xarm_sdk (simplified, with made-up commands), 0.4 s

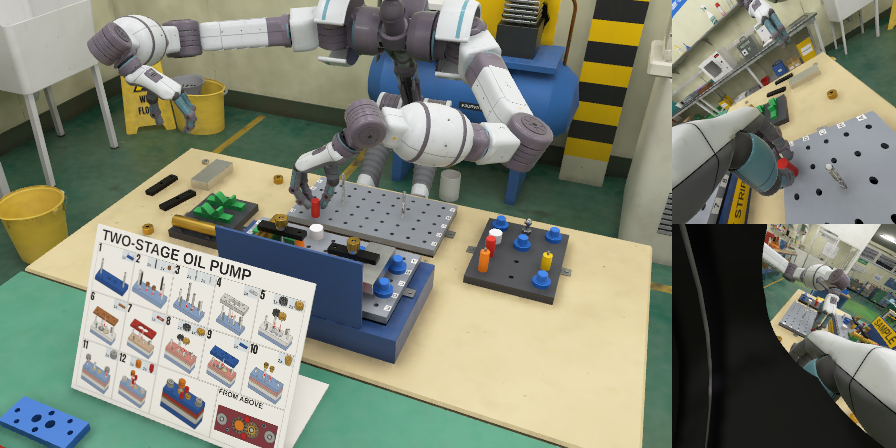R 671 -461 155, -15 0 -99, 4 100 0, 74, tips 22 11 154, 34 105 155, 9 105 155. L 785 -3 68, 1 -2 -100, -17 99 -2, 14, tips 22 -40 153, 34 -74 155, 9 -75 155. Base. Camera 2013 506 877, -78 -29 -55, -35 94 -1
right.set_servo_cartesian([670.6, -461.2, 155.1, -179.8, -8.6, 177.5])
right.set_gripper_position(527)
right.move_thumb(21.7, 10.9, 153.5)
right.move_index(33.6, 105.1, 154.6)
right.move_middle(8.9, 105.1, 154.5)
left.set_servo_cartesian([784.8, -2.9, 68.0, -179.0, 0.6, -170.3])
left.set_gripper_position(101)
left.move_thumb(21.5, -40.1, 153.5)
left.move_index(33.8, -74.1, 154.7)
left.move_middle(9.2, -75.3, 154.8)
base.move(0.0, 0.0, 0.0)

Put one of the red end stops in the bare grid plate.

right.set_servo_cartesian([670.7, -461.5, 155.1, -179.8, -8.6, 177.5])
right.set_gripper_position(528)
right.move_thumb(21.6, 10.4, 153.5)
right.move_index(33.6, 105.6, 154.6)
right.move_middle(8.8, 105.3, 154.5)
left.set_servo_cartesian([789.2, -12.2, 96.3, -179.0, 0.6, -170.8])
left.set_gripper_position(158)
left.move_thumb(21.4, -35.3, 153.3)
left.move_index(33.8, -79.8, 154.0)
left.move_middle(9.2, -81.2, 154.5)
base.move(0.1, 0.1, 0.0)
